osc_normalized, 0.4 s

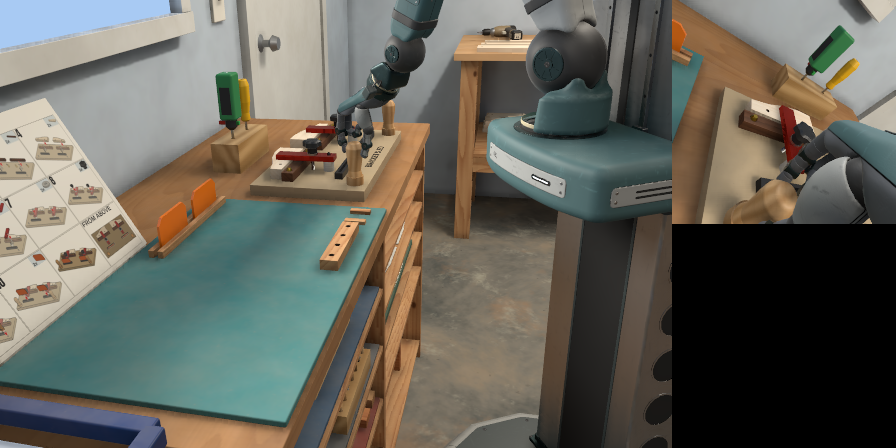R 291 -379 902, 2 -2 -100, 46 -89 3, 22, tips 13 21 125, 16 73 126, 6 44 74. Base. Camera 671 858 1284, -24 -89 -39, -96 27 -3

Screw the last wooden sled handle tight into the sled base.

[0.000, 0.000, 0.000, 0.000, 0.000, 0.000, 0.98, 0.011, 0.086, -0.024, 0.014, -0.109, -0.023, 0.000, -0.001, -0.020, 0.000, 0.000, 0.000]
